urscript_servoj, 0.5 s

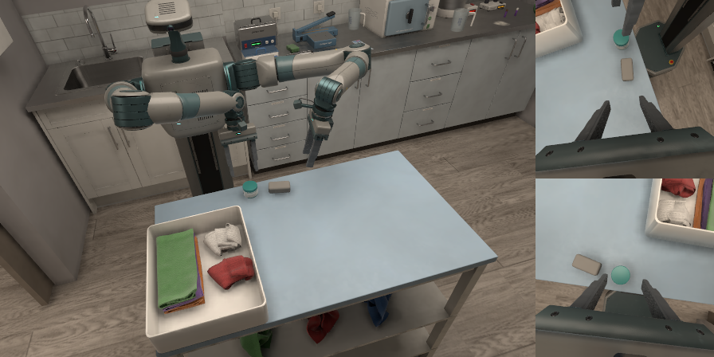R joints 110 -8 -100 119 -90 78 -53, 383 139 957, 24 0 -97, 0 -100 0, 79. L joints 111 75 -101 122 110 -86 -54, 449 366 1003, -4 -24 -97, -98 19 -1, 67. Torso joints 665. Base. Camera 1361 31 1761, -74 15 -66, 26 96 -7
servoj([1.9237, -0.1417, -1.7410, 2.0795, -1.5663, 1.3579, -0.9337]) # right
rq_move(97) # right
servoj([1.9296, 1.3171, -1.7615, 2.1339, 1.9208, -1.5053, -0.9411]) # left
rq_move(121) # left
set_torso([0.665])
set_base([0.000, 0.000, 0.0000])

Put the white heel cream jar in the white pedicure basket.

servoj([1.9148, -0.1754, -1.7453, 2.0723, -1.5816, 1.3548, -0.9034]) # right
servoj([1.9219, 1.3283, -1.7592, 2.1246, 1.9222, -1.5201, -1.0039]) # left
set_base([0.000, 0.000, -0.0004])
